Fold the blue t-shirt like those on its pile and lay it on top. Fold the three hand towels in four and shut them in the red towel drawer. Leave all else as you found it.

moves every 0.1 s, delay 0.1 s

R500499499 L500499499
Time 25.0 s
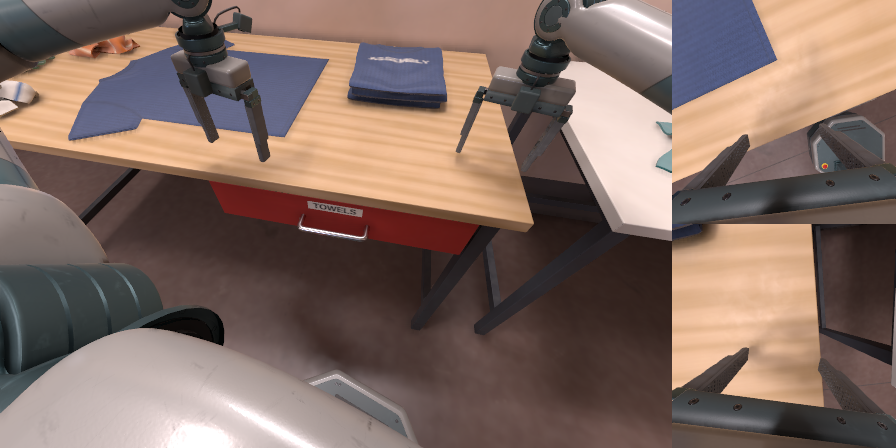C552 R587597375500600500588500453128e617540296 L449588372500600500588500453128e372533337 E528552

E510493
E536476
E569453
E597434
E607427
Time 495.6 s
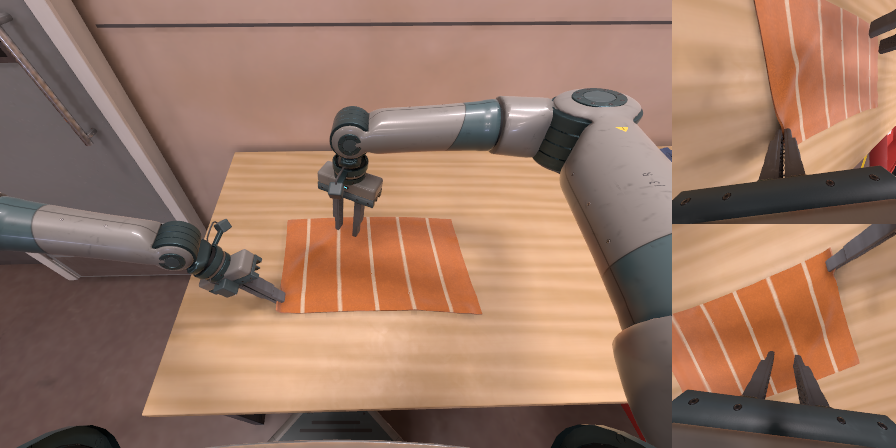C550 R505633359501600499410501544036e587553340 L468654322556583501583444501004e357558303 E500550

R445506534501481500500
R449507532501481500500
R453508528501481500500
R460510524501483500500
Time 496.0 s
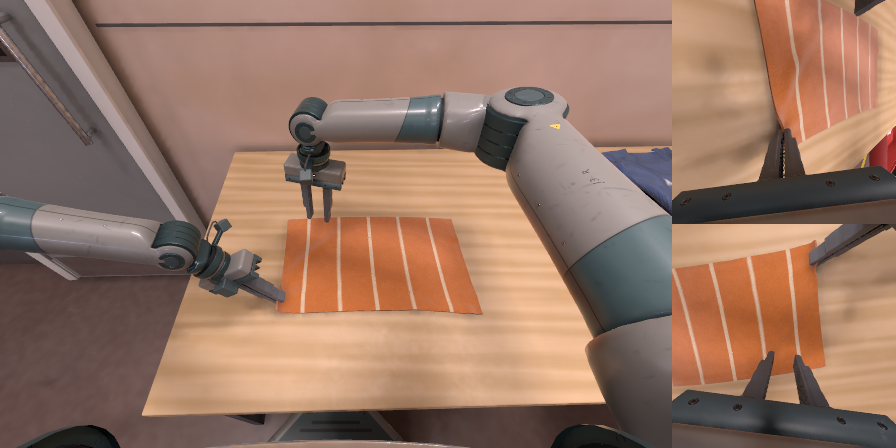C550 R487634371501600498403501524036e566554343 L468653322556583501583444501004e357558302 E500550

R465512520502486500500
R471514517502489499500
R475516514501492498500
R480517511501494498500
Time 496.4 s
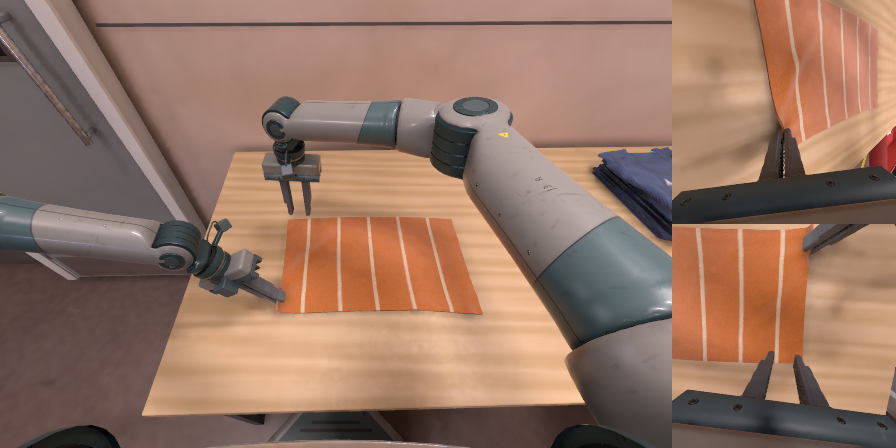C550 R475638378502600499400502507036e550558342 L468653322556583501583444501004e358558302 E500550

R485516508501495498500
R490514505501496498500
R493511502
R496507501
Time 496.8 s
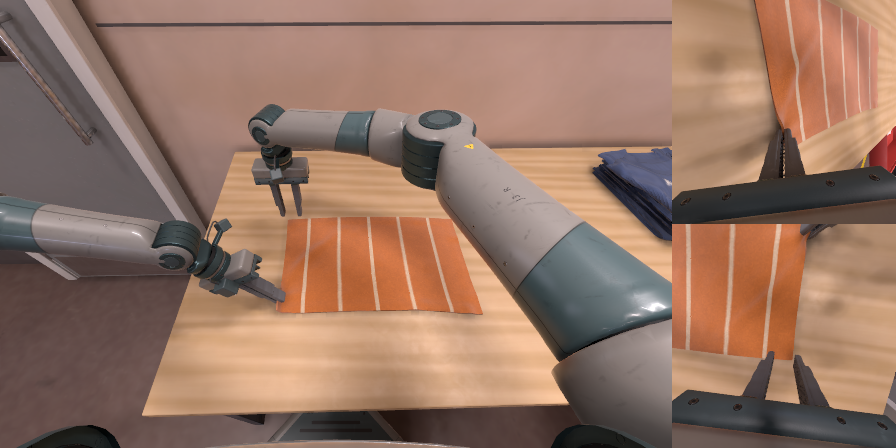C550 R469644381505600499400505500036e539562340 L468653322556583501583444501004e358558302 E500550

R498503500501499500500
hold
hold
hold
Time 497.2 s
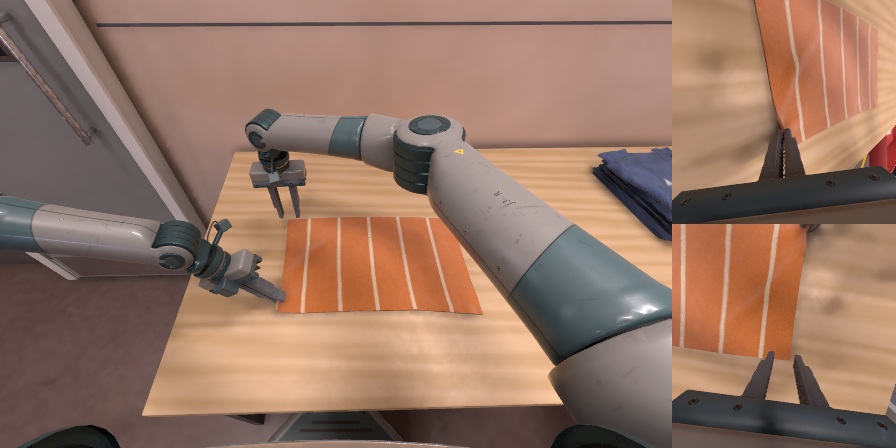C550 R468646382505600500400505499036e537563340 L468653322556583501583444501004e358558303 E500550

hold
hold
R502498499
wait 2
R502499499
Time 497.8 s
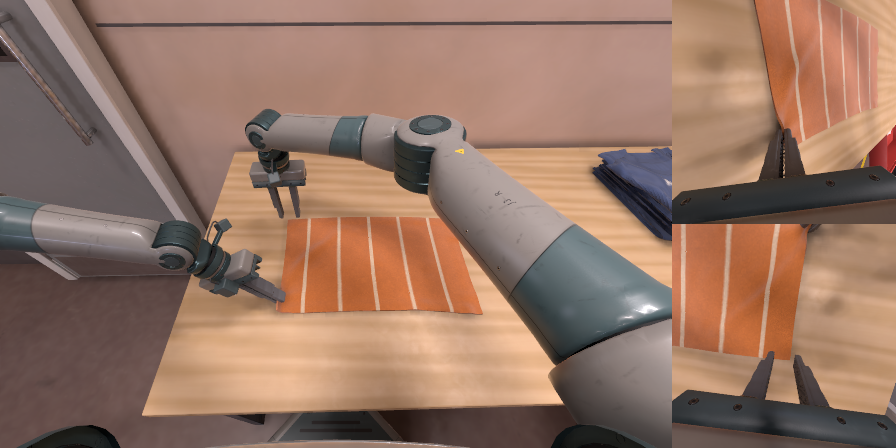C550 R468646382505600500400505499036e537563340 L468653322556583501583444501004e358558303 E500550

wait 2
R501503499
R501507499
R501512499e492506498
R501514499
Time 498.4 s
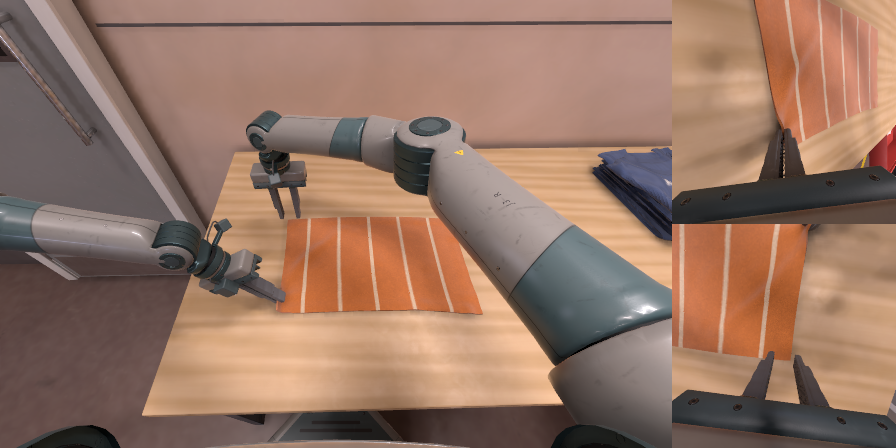C550 R468647382505600500400505499036e537563340 L468653322556583501583444501004e358558303 E500550

R502515498
R501515498
R501515499
R501513499
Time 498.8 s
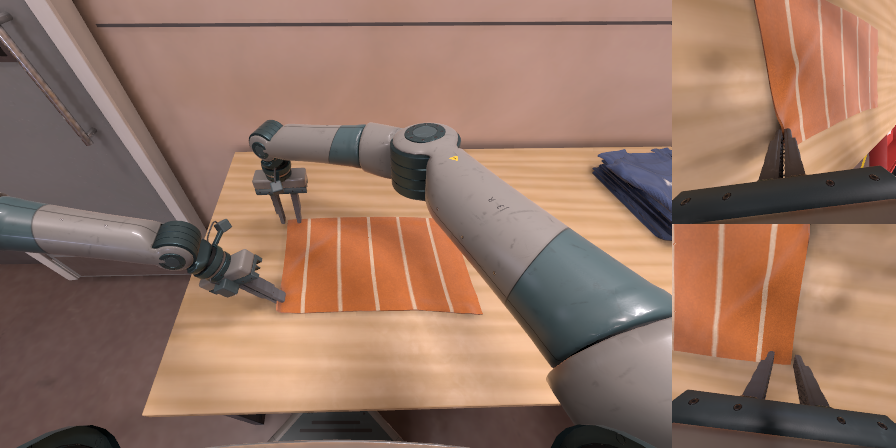C550 R468652382505600500400505499036e536566339 L468654322556583501583444501004e358558303 E500550

R501509499
hold
hold
hold
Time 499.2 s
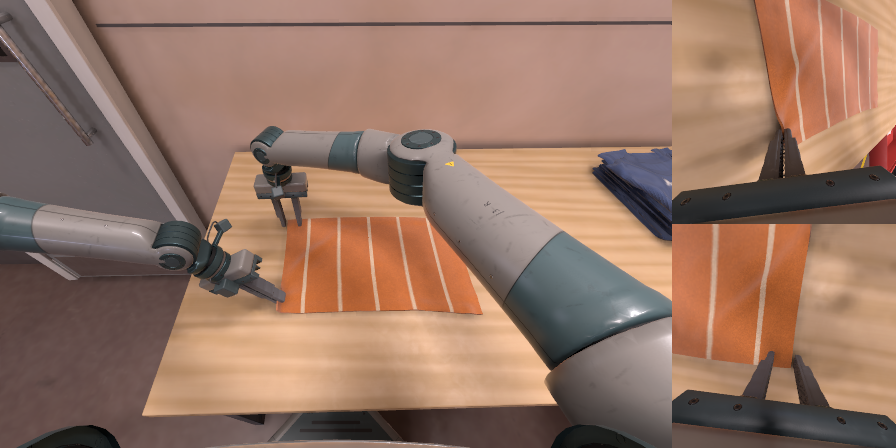C550 R468656382505600500400505499036e535568339 L468654322556583501583444501004e358558303 E500550

R501499499500501500500
R502500499
R501501499
R502502499
R501503499
hold
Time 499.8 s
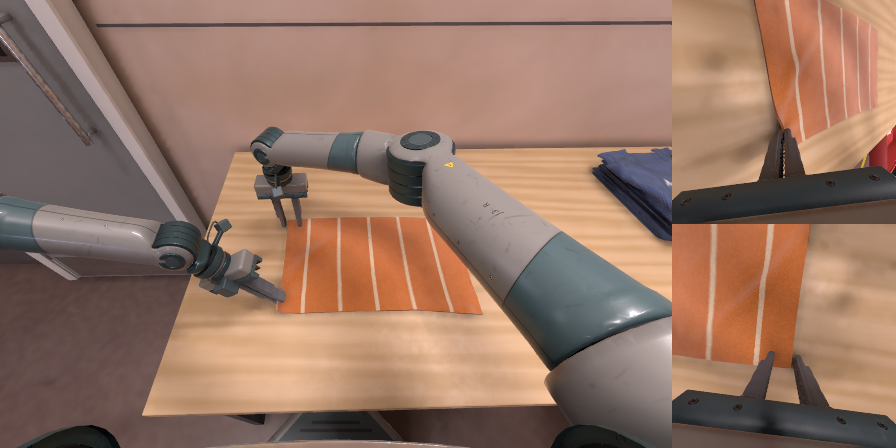C550 R468656382506600500400506499036e535569339 L468654322556583501583444501004e358558303 E500550

hold
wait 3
R502501499500500500495
R504502499500500499500
R505502499500500499490
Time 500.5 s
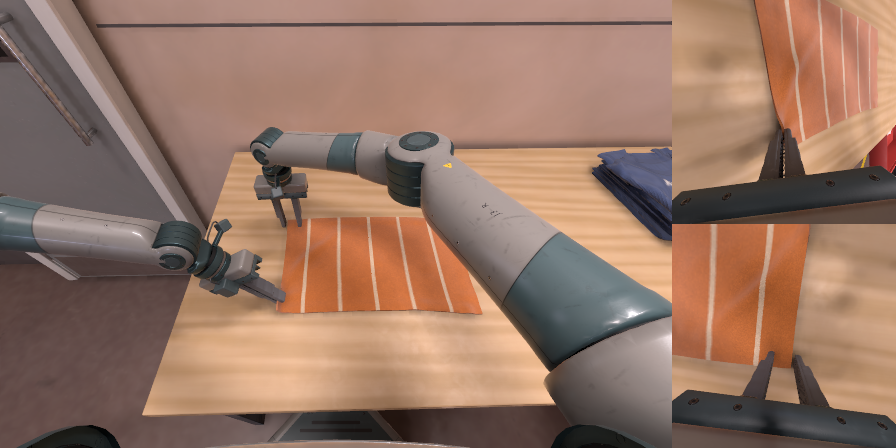C550 R468656382506600500400506499036e534569338 L468654322556583501583444501004e358558303 E500550

R506501499500500498500
R507501499501500498490
R506501499500500498493
R506502499500500497490
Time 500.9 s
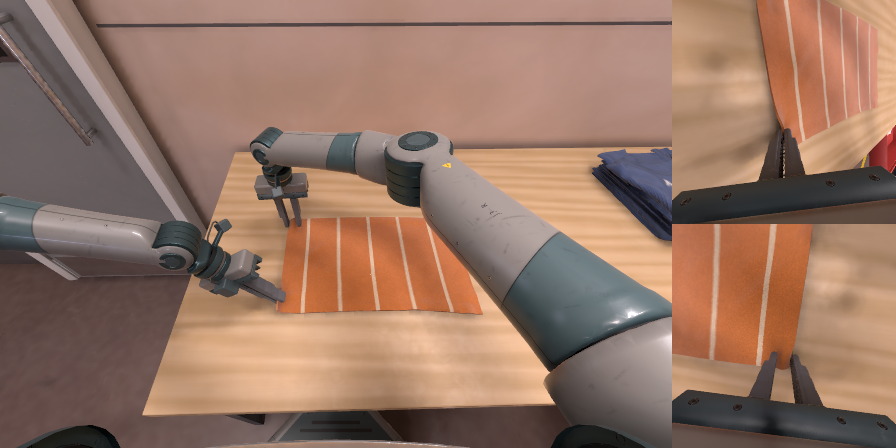C550 R469656382508600500400508499025e534569338 L468654322556583501583444501004e358558303 E500550

R506502499500500497500
R505501499500500497494
R506501499
R506501499500500498497
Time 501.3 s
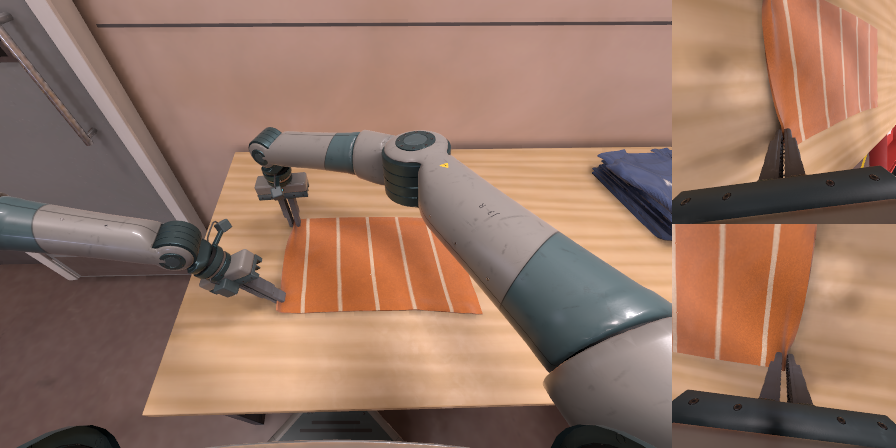C550 R470656382511599500401511499009e533568338 L468654322556583501583444501004e358558303 E500550

R506501499500500497500
R506501499501500497500
R504501499501500497500
R504501499
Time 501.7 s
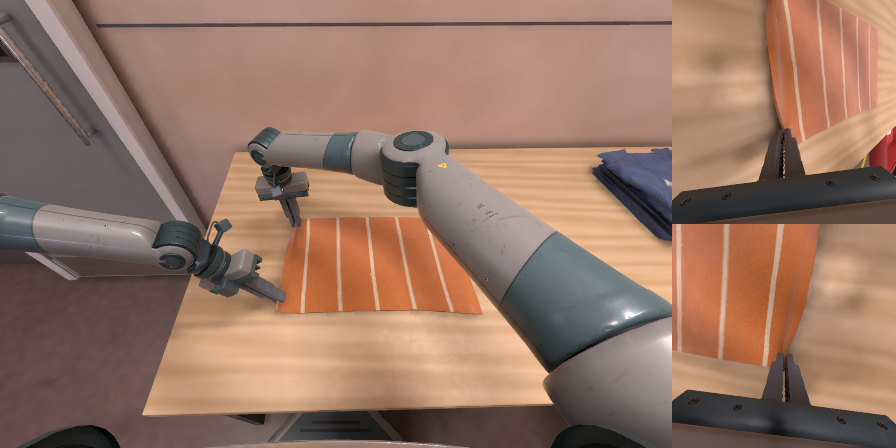C550 R471656382514599500401514499005e532568338 L468654322556583501583444501004e358558303 E500550

R503502499500500498490
hold
hold
hold
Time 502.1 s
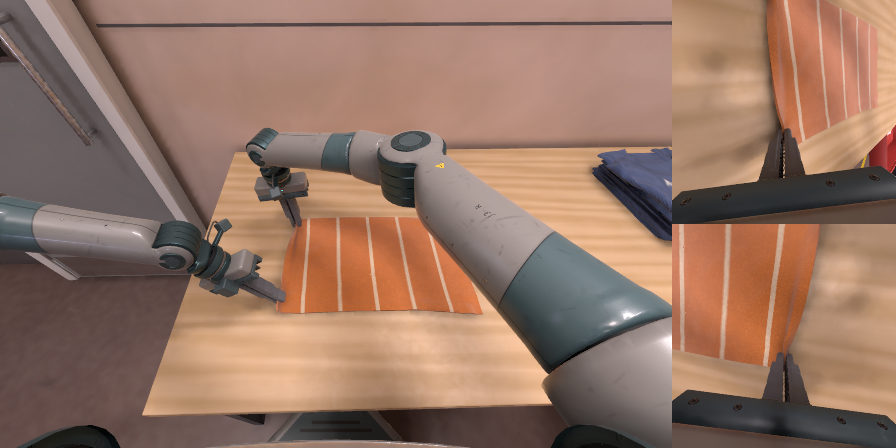C550 R472656382515599500401515499004e531568338 L468654322556583501583444501004e358558303 E500550

hold
R504497499 L504493499500500503500
R505491499 L506485498500500505500
R507484499500500499500 L511475498500501509500
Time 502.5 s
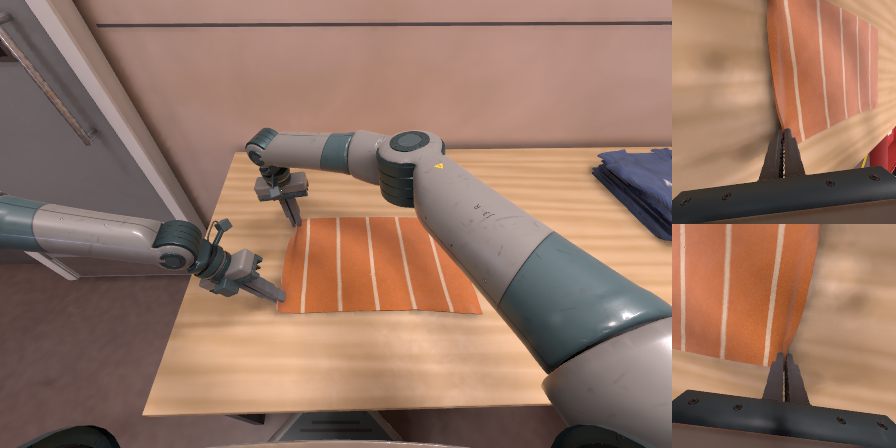C550 R472656382516599500401516499004e531568338 L468653322555583501583445501004e358558303 E500550

R508477499 L513469498500501512500
R509473498500499499500 L516466497500501514500
R510472498 L517467498500500515500e538467537
R512472499500499501500 L518469498500500515500e543465538
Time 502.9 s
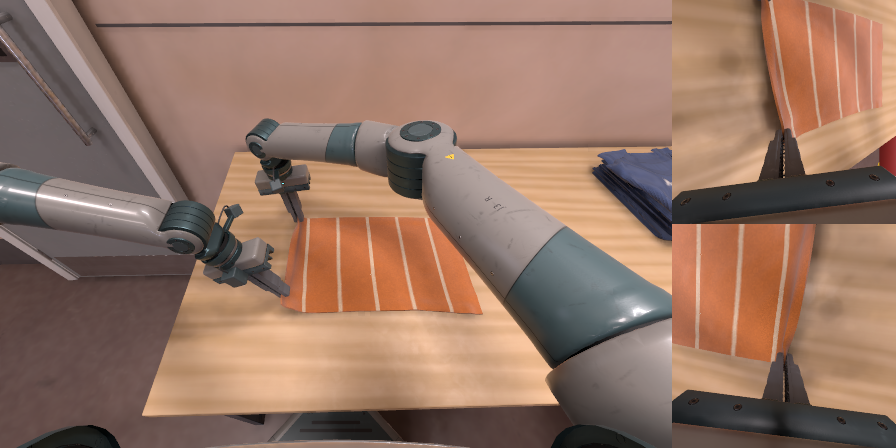C550 R474649382516599500401516499004e534565339 L472644321544590500590456501004e364552310 E500550

R513473499500500503500 L519470498500500515500e546463537
R514473499500500505500 L519472498500500515500
R515473499500500506500 L519474498500500516500
R516474499500500507500e532485506 L520477498500500516500
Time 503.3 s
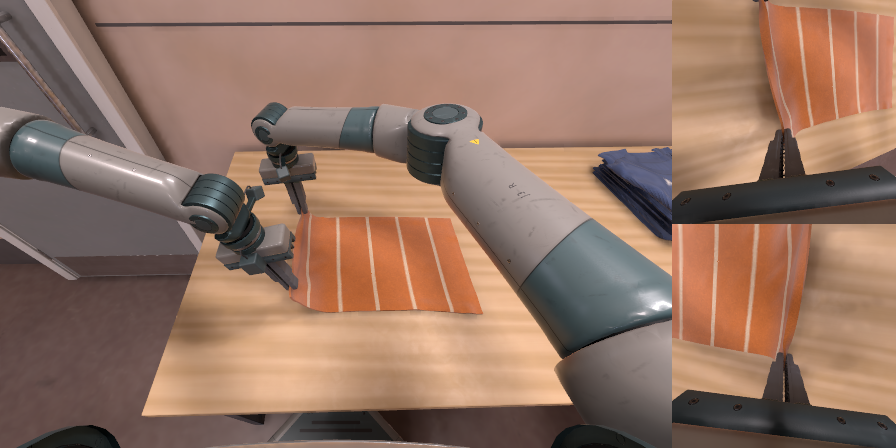C550 R478641382513599501401513498004e542559341 L478634321529596500596471501004e377540321 E500550

R517476499500500507500 L521480498500500516500
R519478498499500508500 L522482498500500515500
R520479498499500509500 L522483498500500515500
R522481499499500510500 L522485498500500515500
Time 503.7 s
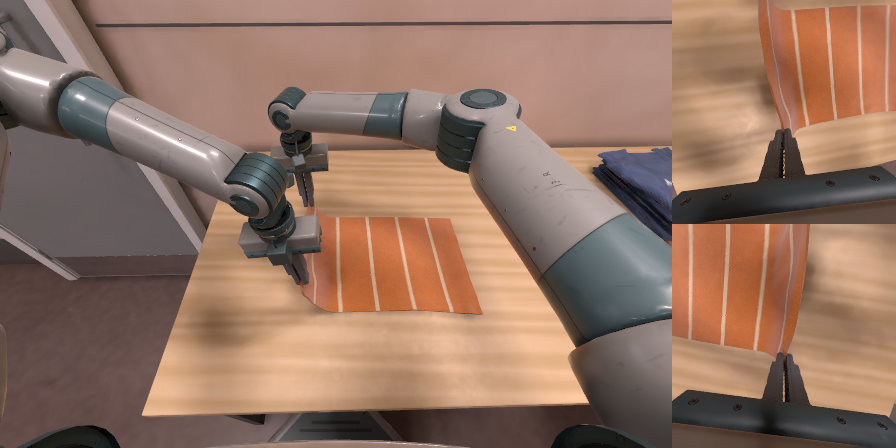C550 R483633382505600501400505498004e553555343 L484628321512599500599488501004e396530331 E500550

R522483499500500510500 L522487499500500514500
R520486499500500509500 L520490499500500513500
R516489499500500508500 L516493499500500510500
R510493499 L510495499
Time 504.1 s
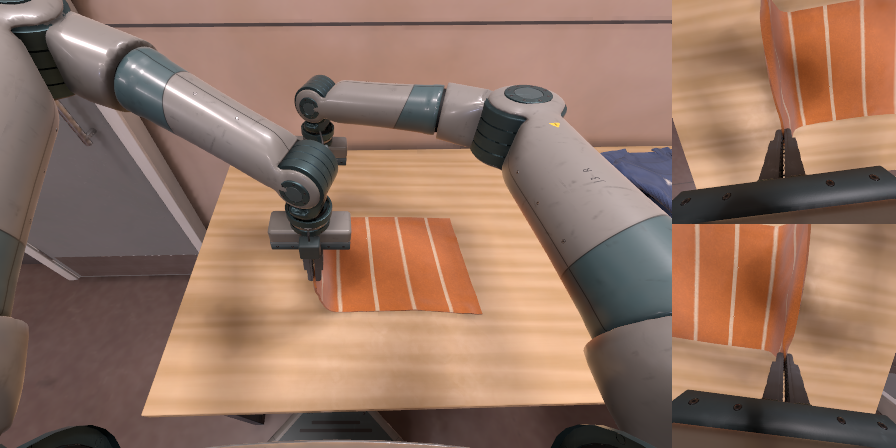C550 R489628382495600501400495498004e567553343 L490624321497600500600503501004e415522336 E500550

L505497499500500503500
hold
hold
hold
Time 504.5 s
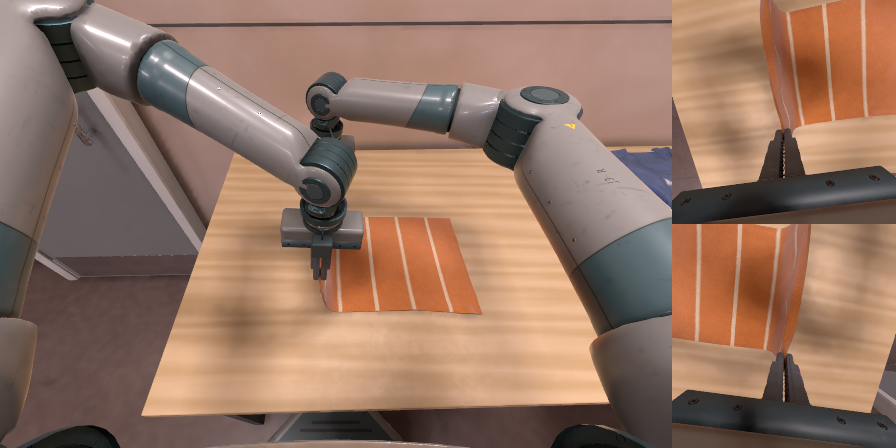C550 R491627382492600500400492498004e572553342 L492623321493600500600507501004e422521337 E500550

hold
hold
hold
R499499499
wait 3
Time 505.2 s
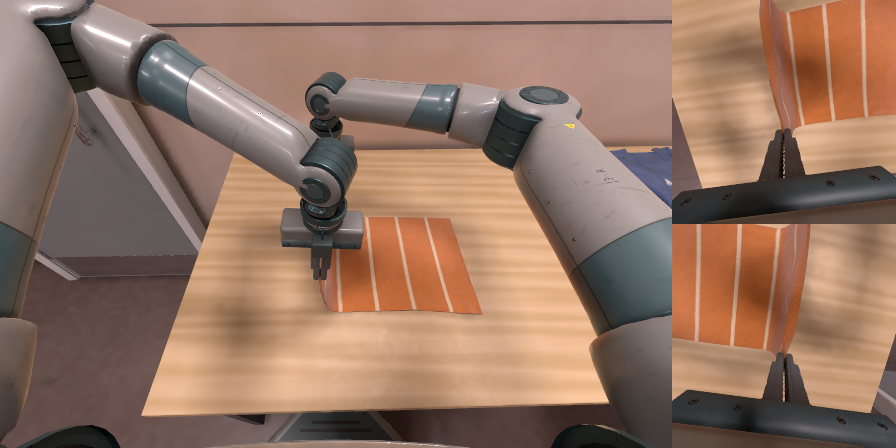C550 R491627382492600500400492498004e572553343 L492623321493600500600507501004e422521337 E500550

hold
B500497500
B500489500
B500477500
B500464500
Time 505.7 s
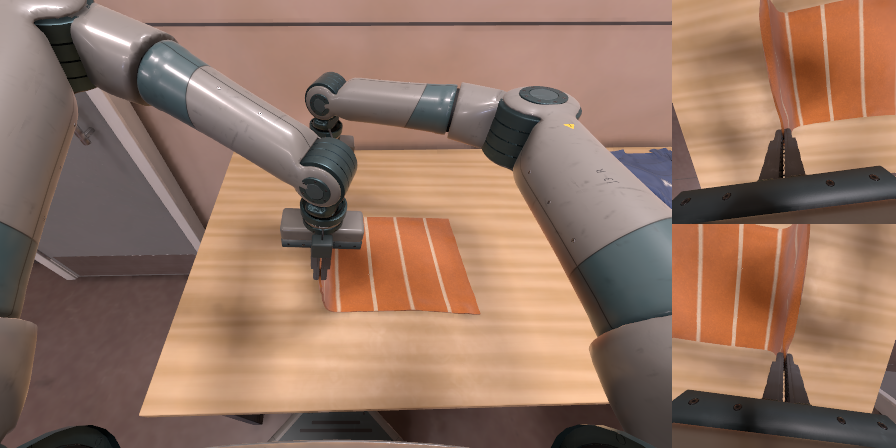C550 R492627382492600500400492498004e572553342 L493623321493600500600507501004e423521337 E500550

B501453500
B501443500
B501437500
B500433500
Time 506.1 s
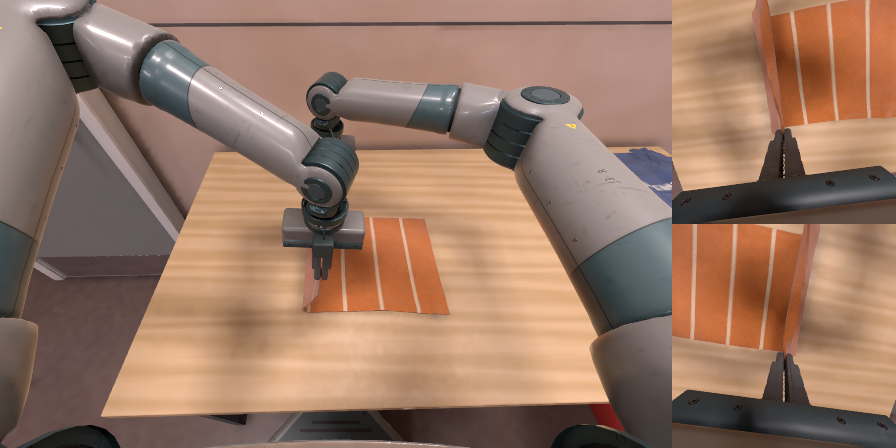C550 R492627382492600500400492498004e569553342 L493623321493600500600507501004e420521337 E500550

B501432500
B501432500
B501436500
B500442499
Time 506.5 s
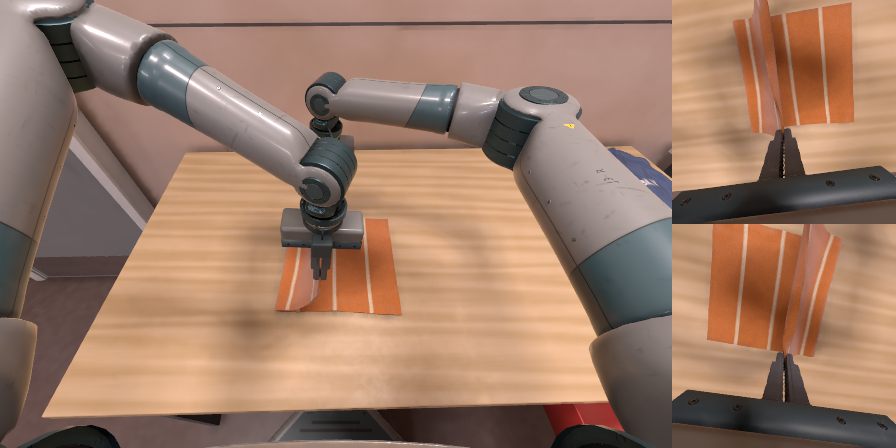C550 R491627382492600500400492498004e568553343 L492623321493600500600507501004e418521337 E500550

B500450499
B500460500
B500471500
B500484500
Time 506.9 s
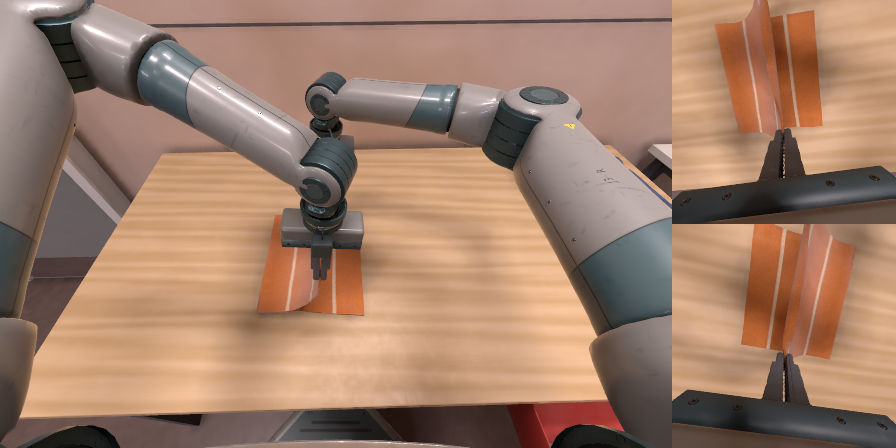C550 R490627382491600500400491498004e569553343 L492623321492600500600508501004e419521337 E500550

hold
hold
hold
hold
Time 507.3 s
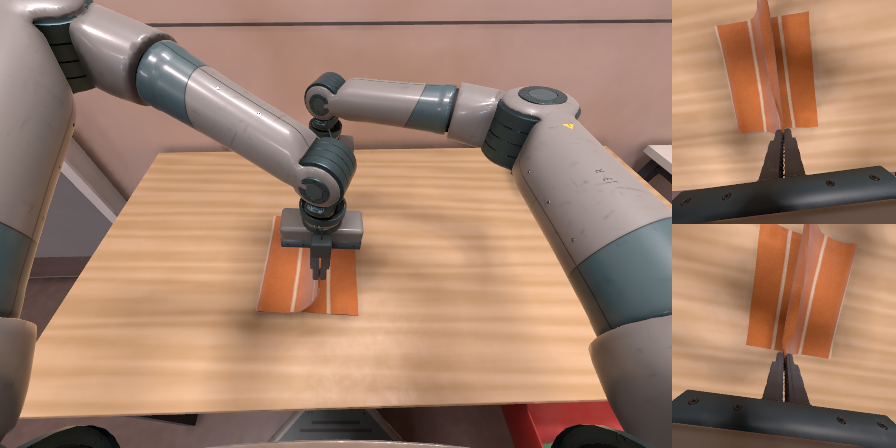C550 R491627382492600500400492498004e572553343 L492623321493600500600507501004e422521337 E500550

hold
hold
R500499499500500500500
hold
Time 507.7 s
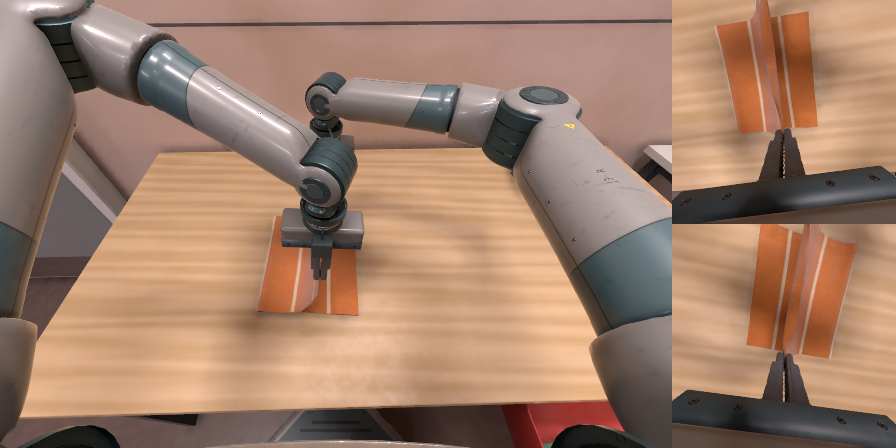C550 R491627382492600500400492498004e571553343 L492623321493600500600507501004e422521337 E500550

hold
hold
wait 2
R503502499500500503500 L503502499500500502500
R505505499500500505500 L506506499500500505500
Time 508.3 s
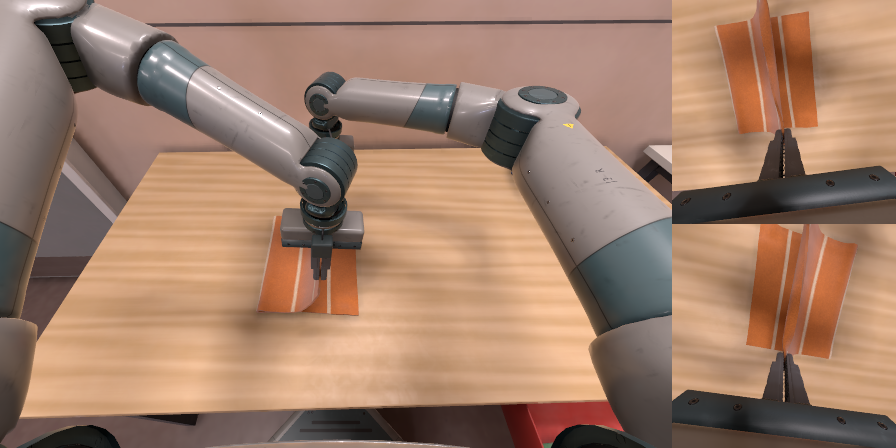C550 R491627382492600500400492498004e571553343 L492623321493600500600507501004e422521337 E500550

R510509499500500508500 L512511499500500508500
R513512499500500511500 L516515499500500511500
R515515499500500512500 L518518499500500512500
R515517499500500513500 L518519498500500513500
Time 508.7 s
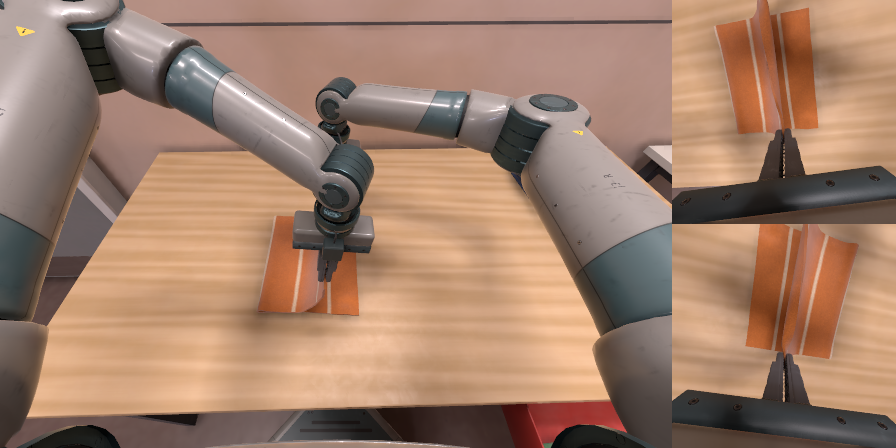C550 R493630382486599500401486498004e578557342 L495626321486599500599514501004e431522339 E500550

R513517500500500514500 L517520498500500513500
R512517499500500514500 L515520499500500513500
R512517500500500513500 L514521499500500513500
R512517500500500512500 L514521499500500512500
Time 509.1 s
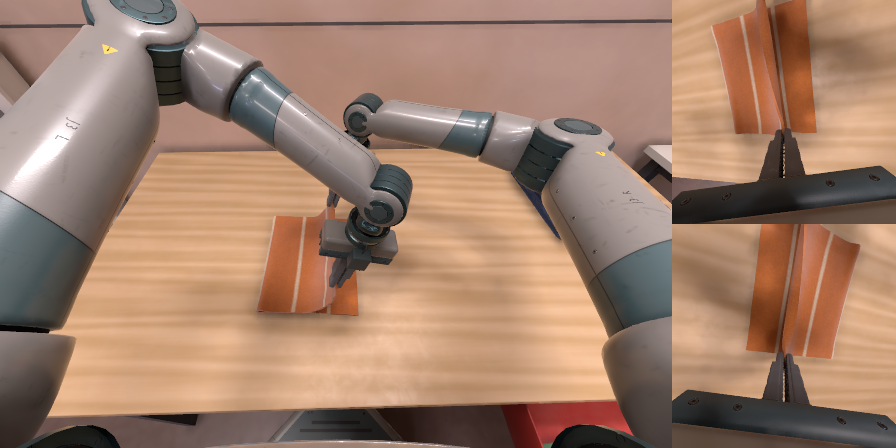C550 R498636382472596500404472498004e589564338 L500633321472596499596528501004e448527340 E500550

R511518500500500512500 L513521499500500511500
R511518499500500512500 L512522499501500511500
R510518499500500512500 L511522499501500511500e536530496
R509517500500500511500 L510521499501500511500e529539497
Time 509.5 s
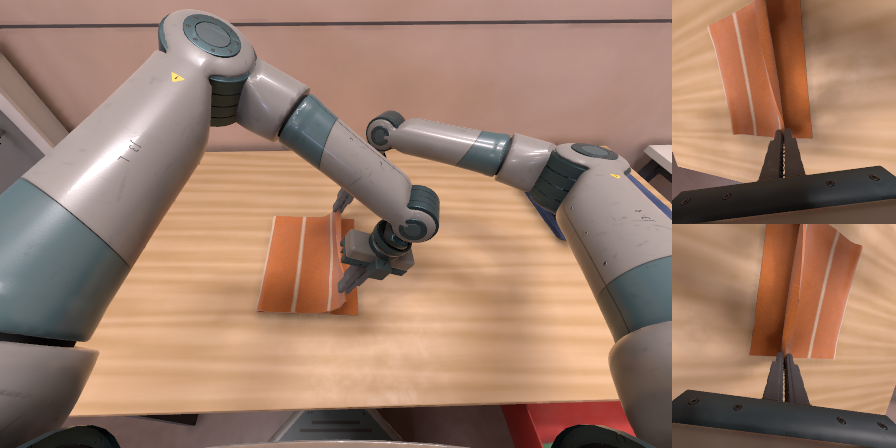C550 R501642383459591499409459498004e598572334 L505640321459591499591541501004e462534339 E500550

R508516500500501510500 L509519499500500509500e521545498
R507513500500501509500 L509518499500500508500e516544498
R507512499500500507500e509514492 L507516499500500506500e515535496
R506511499500500506500 L507514499500501505500
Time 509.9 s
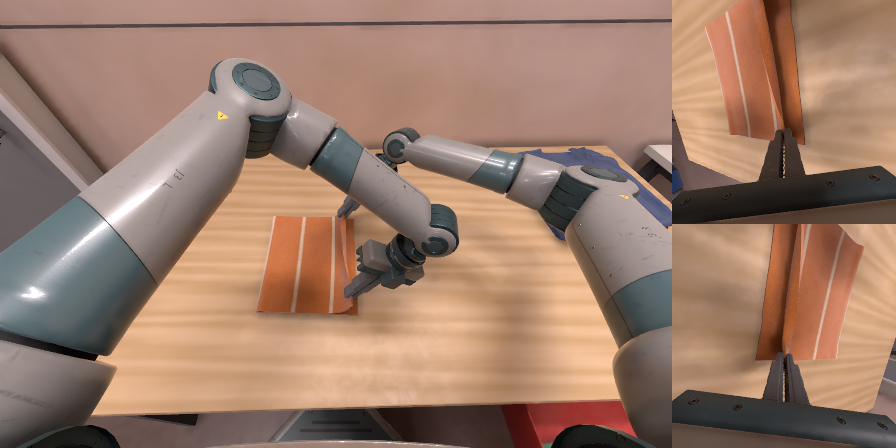C550 R504647383449586499414449499004e604579329 L508647321449586499586551501004e471546338 E500550

R504507499 L505510499501501504500
R503506499500500503500 L504508499
L502504499501500502500
L500502499
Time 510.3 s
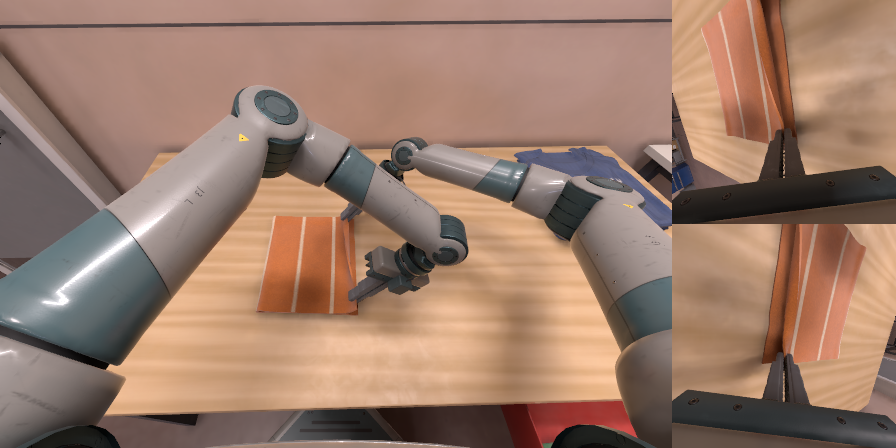C550 R506650383445583499417445499004e606582327 L510651321444583499583556501004e475552337 E500550

hold
hold
hold
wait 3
L498499499
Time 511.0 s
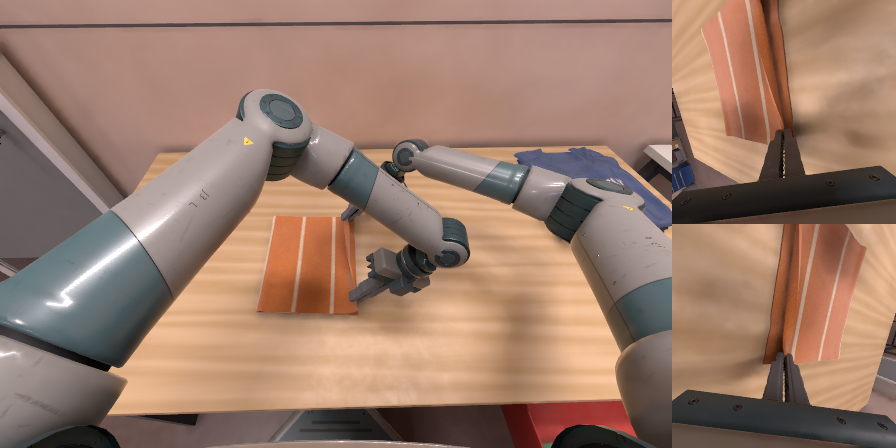C550 R506651383444583499417444499004e606583327 L510651321444583500583556501004e476553337 E500550

hold
hold
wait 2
R498499499500500501526 L499500499500500500526
hold
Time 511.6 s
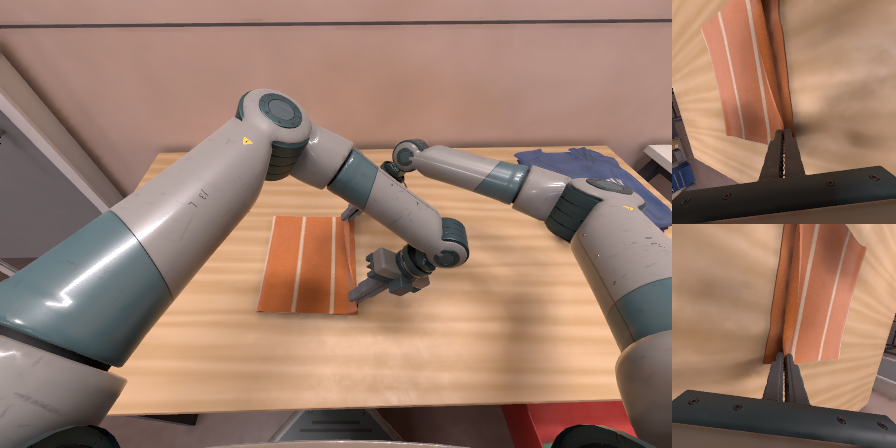C550 R506651383444583499417444499004e606583327 L510651321444583500583556501004e476553337 E500550

hold
R499499499
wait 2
R503499499500500499500 L502499499500500499500
R509500499500500497500 L507499499500500497500
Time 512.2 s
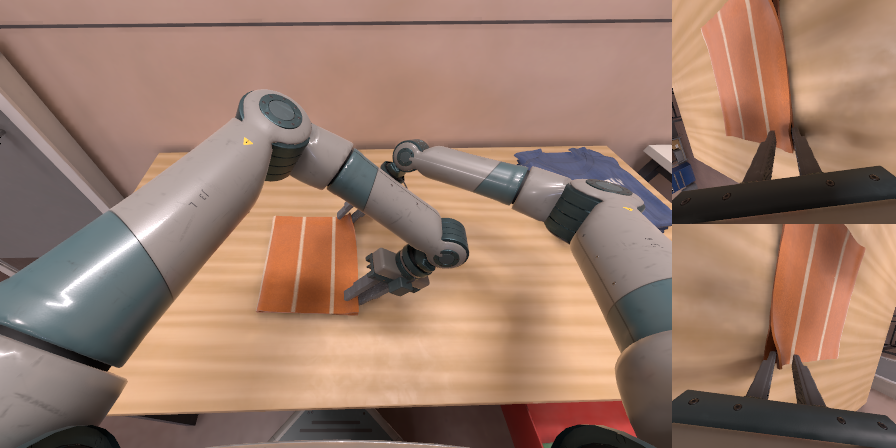C550 R506651383444583499417444499030e606583327 L510652321444583500583556501030e476553337 E500550

R517500499501500495500 L513499499500500494500
R523500499501500493500 L518498499500500492500
R525500499500500491500 L520498500500499491500
R523499499500500490500 L519498500500499491500
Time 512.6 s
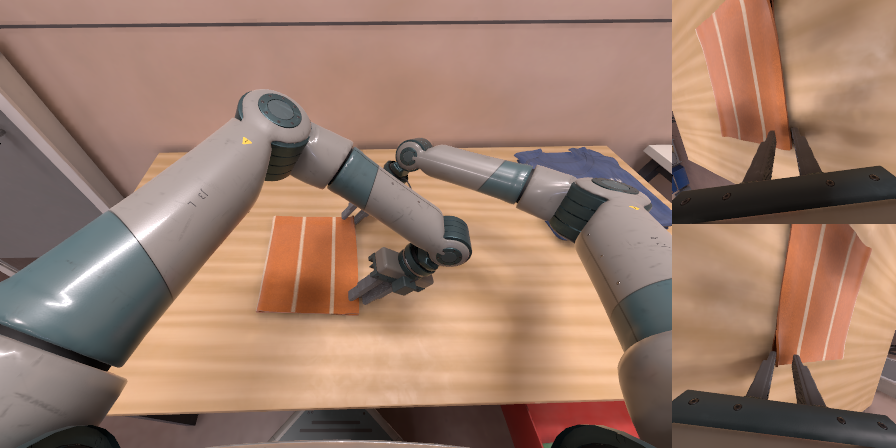C550 R511651383447585499415447499030e608582326 L514652321448585499585552501030e476553337 E500550

R518498499500500490500 L515497500500499490500
R513496499500500490500 L510496499500500490500
R509491499500500490503 L507491499500500490503
R507486499500500490500 L506486499500500490500
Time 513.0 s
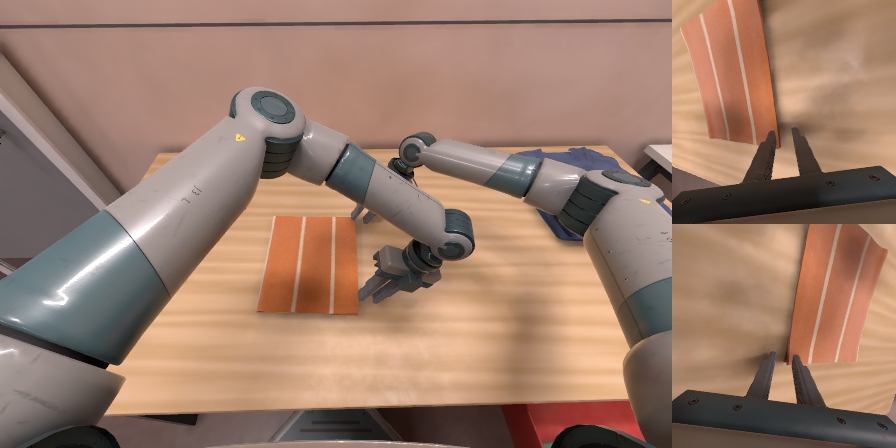C550 R517651383456590500410456499030e609578327 L519651321457590499590543502030e474552337 E500550

R506480499500500490500 L505481500500500490500
R505476499500500490500e493475509 L504476499500500490500
R503473499500500491500 L502474499500500491500
R501474499500500492500 L501475499500500492500
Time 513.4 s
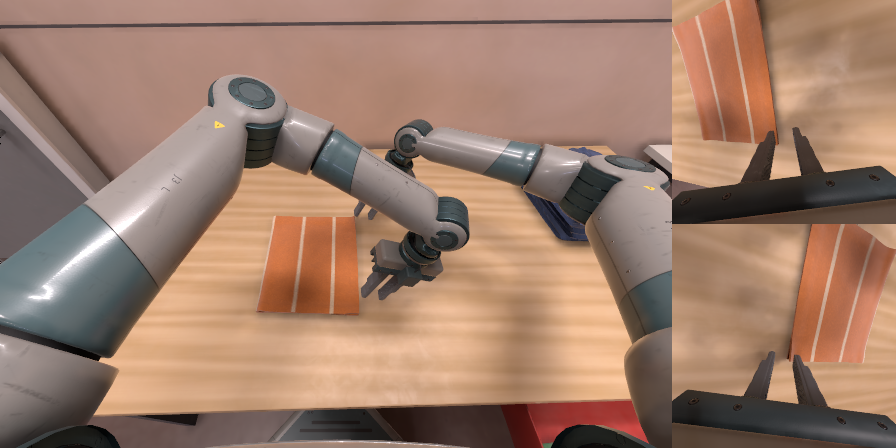C550 R520646383466594500406466499033e608572329 L521646321467594499594533502033e468549339 E500550

R500480499500500494500 L500481499500500494500
R500487499 L500488499
hold
hold
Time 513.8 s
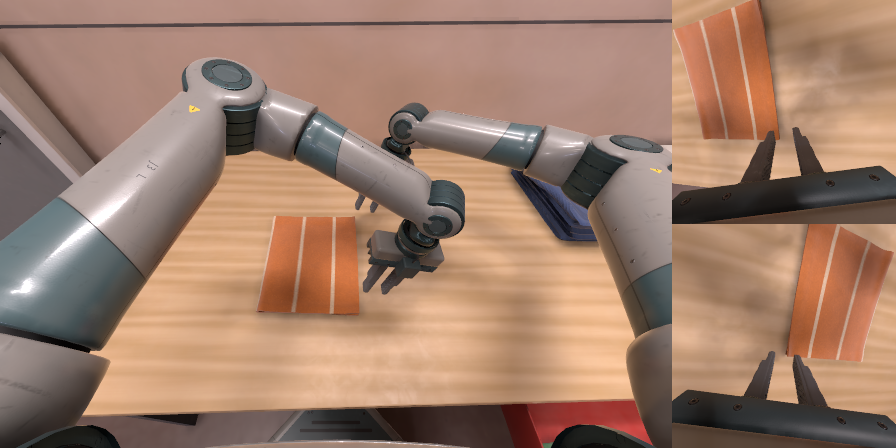C550 R520639383473596500404473499033e606566332 L522639321474597499597526502033e462544341 E500550

hold
hold
R499498497500503499500 L495498499500503499500
R499497495500506498503 L491497499500506498503
